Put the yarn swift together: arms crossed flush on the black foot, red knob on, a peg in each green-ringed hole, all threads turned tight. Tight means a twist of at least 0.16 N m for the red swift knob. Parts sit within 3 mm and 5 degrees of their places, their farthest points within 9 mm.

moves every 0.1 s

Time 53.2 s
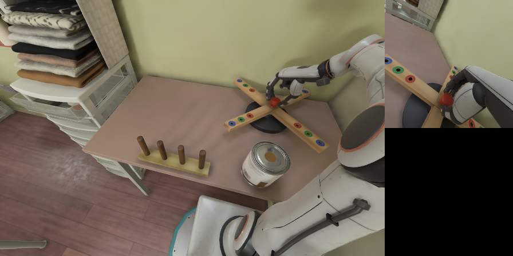C551 R597610377499600505450495586032t520540676i533593678m509594677r486561579l469559572e557533266

R500503499500501499500i498487496
R499502499500508499500
R499501499500515500500
R500501499500518500500
R500500499501518500500t504526492i498487496m500489496
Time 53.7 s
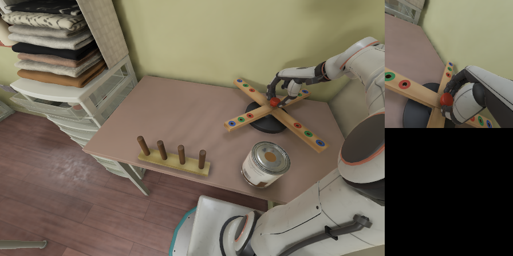C551 R597610377500600505466496594032t519540676i534593678m508594677r486561579l469559572e553531262

R500498499501511500500
R500497499
hold
Rt504527492i498486496m500488496
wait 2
Rt502514497i499493498m500494498
Rt499500500i499500500m499500500
Rt500499500i500501500m500501500
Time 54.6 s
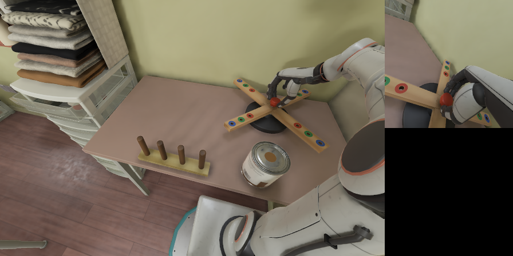C551 R597609377500600505476495597035t520538677i534594678m508595678r486561579l469559572e551531259

Rt500499500i500502500m500502500
Rt500499500i500502500m500502500
Rt500498500i500503500m500503500
Rt501490500i500508500m500508500r500497504l501498504
Rt501489500i500510500m501510500r500496505
Rr500497509l501498509
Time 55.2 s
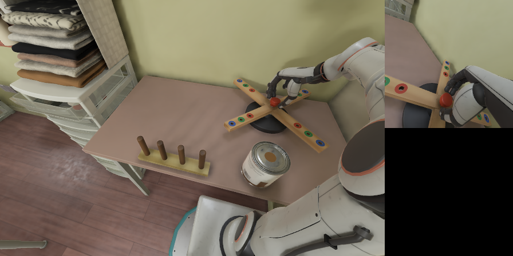C551 R597609377500600506476495597052t521529677i534603678m508603678r486558583l469557575e551531259

Rr500499506l501499507
hold
Rr500500503l500500502
R499500503r500500503l500500502
R497500509r500500503
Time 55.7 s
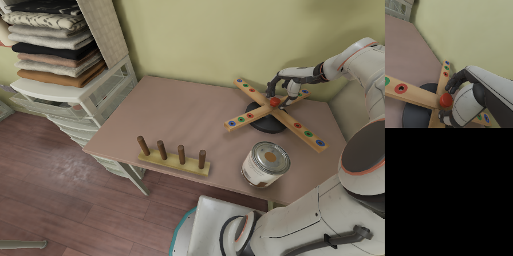C551 R597609378500600506476495597059t521526677i534606678m509607678r486557591l469556582e551531259

R497500510r500500503l501499502
R498499505
hold
Rt501502500
Rt501503500
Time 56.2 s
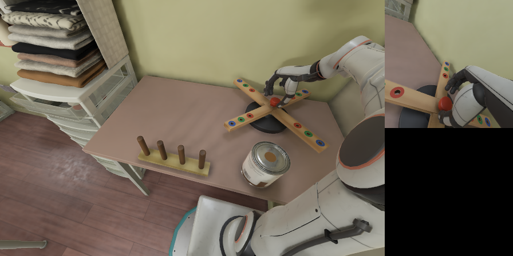C551 R596609380500600505476495597061t521524677i534606678m509607678r486557594l470555585e552531261

R494499500
R484499502
R478499507t501504499
R479500515t501506499
R487500522t500507499
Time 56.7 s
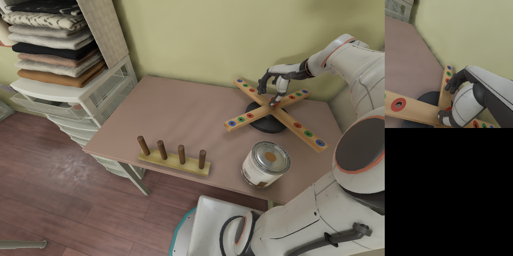C551 R588609385500600505476495597060t523525676i534606678m509607678r486557594l470555585e551531261

R496500526500500500500
R506500523
R514500518t498500500
R521499511t498499500
R525499502t498498500
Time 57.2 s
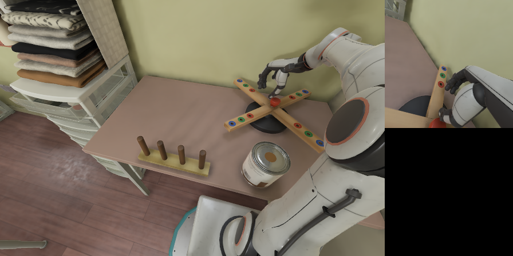C551 R593609395500600505476496597055t522530676i534607678m509607678r486557594l470555585e556534271

R524499492t498497500
R520500482t499496501
R512500476t500494501
R503500473t501493501
R493499475
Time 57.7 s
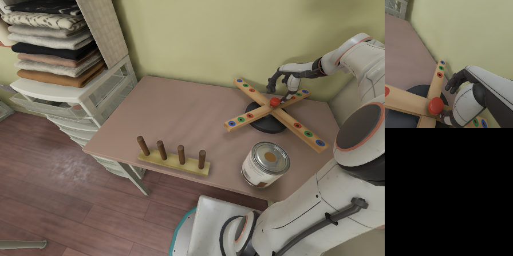C551 R600609385500600506476494597060t518526676i534607678m509607678r486557594l470555585e556533267

R484500479t503496501
R478500486t504499500
R475499496t504501500
R476499506t503502500
R480500515t502504500
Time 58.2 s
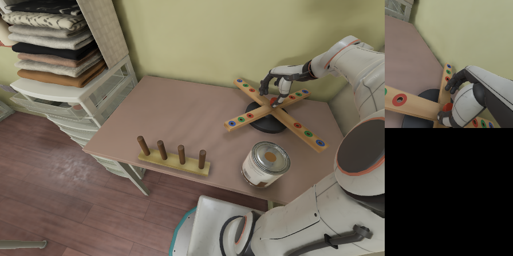C551 R589609383500600505476495597063t523522677i534607678m509607678r486557594l470555585e551531260

R487500521
R496499525t500504500
R507499523t499504499
R515500519t498503499
R521500511t496501499
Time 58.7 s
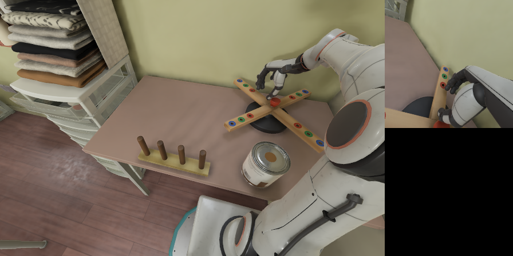C551 R590610394500600505476496597056t525529676i534607678m509607678r486557594l470555585e555533269

R525499502t496499500
R525499491t496497501
R521500482t497496501
R512500476t498493501
R503500472t500493501
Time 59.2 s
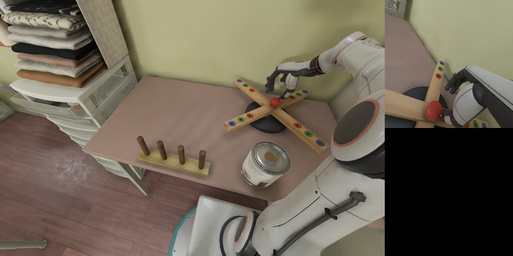C551 R601610388500600505476495597057t517528676i534607678m509607678r486557594l470555585e557534269

R494500474t502494500
R485500479t504496500
R479500487t505499500
R476499496t505501500
R476499506t504503500
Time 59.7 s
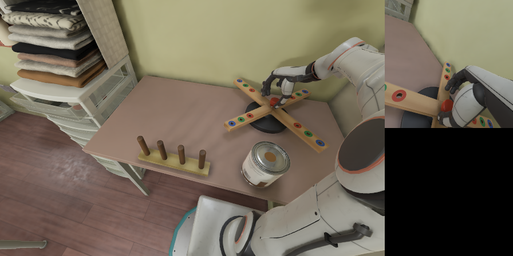C551 R591610381500600506476495597064t522522677i534607678m509607678r486557594l470555585e551531260

R480499515t502504500
R487499521t500504500
R496500524t499505500
R507500524
R515500520t498502500
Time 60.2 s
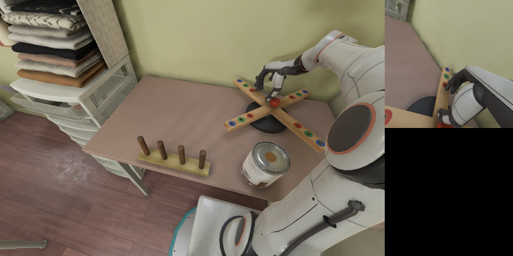C551 R589610393500600504476496597058t525528677i534607678m509607678r486557594l470555585e554533267

R522499511t496500500
R526499502
R526500491t495497500
R521500482t497495500
R513500475t499494500
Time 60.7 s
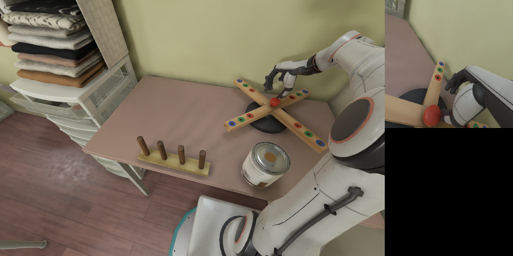C551 R600610391500600505476495597057t519528676i534607678m509607678r486557594l470555585e558534271

R503500472t500494500
R494499473t501496500
R485499478t503497500
R485500486t504499500
R491500493t504501500
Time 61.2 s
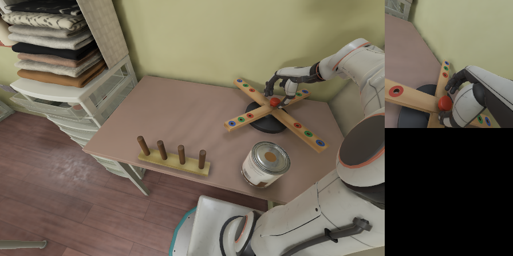C551 R596610380500600506476494597062t521523676i534607678m509607678r486557594l470555585e553531261

R498499498t502502500
Rt500503500
hold
R494498501
R485496504t500503500
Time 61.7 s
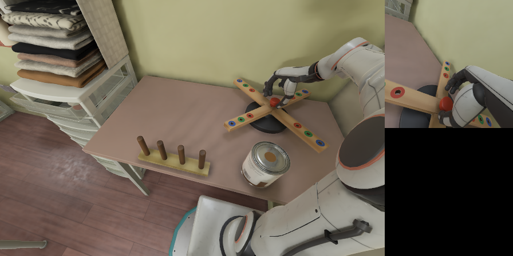C551 R595610380500600505476495597062t521524676i534607678m509607678r486557594l470555585e552531261

R479496509
R481498515t501506500
R488499521t499508500
R496499524t498509499
R506500523
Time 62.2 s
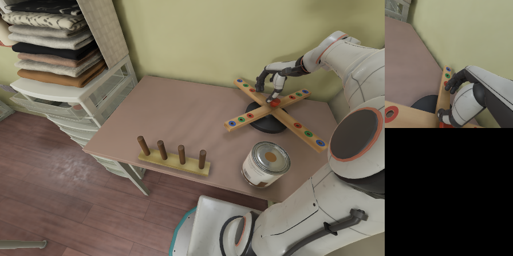C551 R588609390500600505476496597057t524529677i534607678m509607678r486557594l470555585e553532265

R515500519t495504499
R520500511t495500500
R523499502
R522499492t498496501
R518499484t499495501
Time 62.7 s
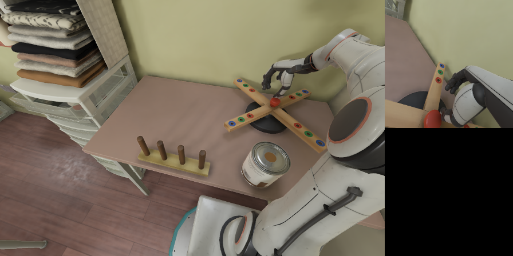C551 R598609393500600505476495597052t519533676i534607678m509607678r486557594l470555585e557534271

R511500478t500493501
R503500475t502492501
R494500476t504492500
R485500480t506494500
R480500487t507497500
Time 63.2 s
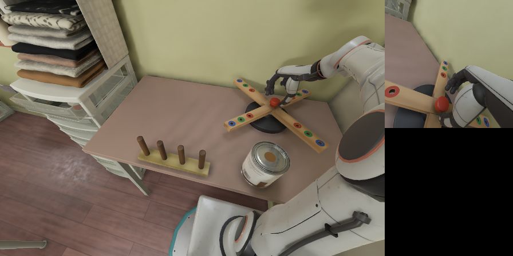C551 R597610382500600506476494597064t519521677i534607678m509607678r486557594l470555585e554532263

R477499496t506501500
R477499505t504504500
R481499514t502505500
R488500520t501506500
R496500524t499506500
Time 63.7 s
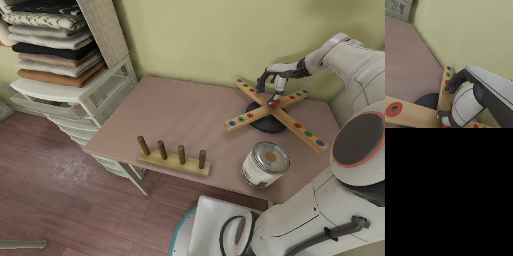C551 R588610388500600505476495597061t526524677i534607678m509607678r486557594l470555585e552531263

R506500522t498505500
R514499518t496504500
R520499510t494502500
R524500501t494500500
R523500492t495497500
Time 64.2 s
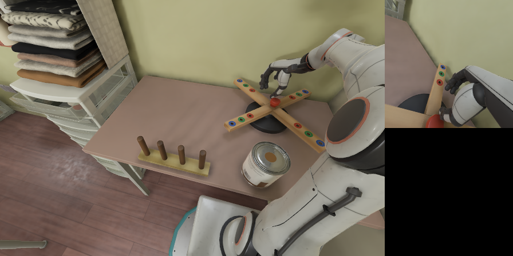C551 R596610394500600505476495597052t522533676i534607678m509607678r486557594l470555585e557534271

R519500483t496494500
R512500477t498492500
R504500474t501491501
R495500475t503492501
R486500479t505494501
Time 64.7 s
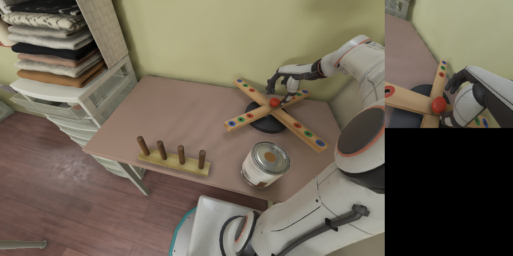C551 R599610383500600506476495597062t516523677i534607678m509607678r486557594l470555585e555532265

R480500487t507497500
R477500496t506501500
R477500505t505503500
R482499514t503505500
R488499520t501507500
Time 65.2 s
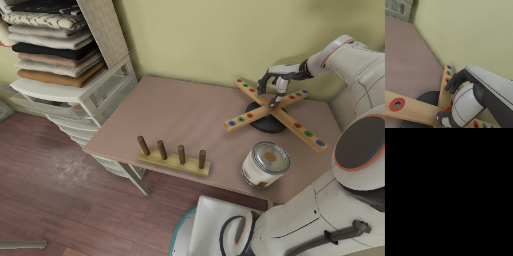C551 R589610384500600505476495597065t524520677i534607678m509607678r486557594l470555585e551531261

R496500523t499508499
R506500521t497507499
R514500517
R520500510t495502500
R524500501t494499500
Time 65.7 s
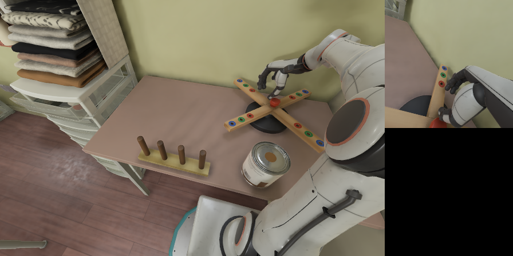C551 R593610395500600505476496597053t524532676i534607678m509607678r486557594l470555585e556534270

R523500492
R520500483t496494501
R512500477t498492501
R504500473t500490501
R495500474t502491501
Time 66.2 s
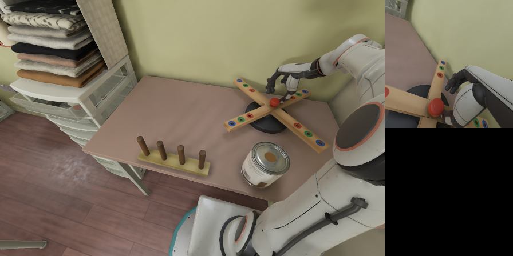C551 R600610385500600506476495597059t515526676i534607678m509607678r486557594l470555585e556533267

R486500479t505493501
R485500486t507497501
Rt507501500
Rt505503500
R500499499t501504500
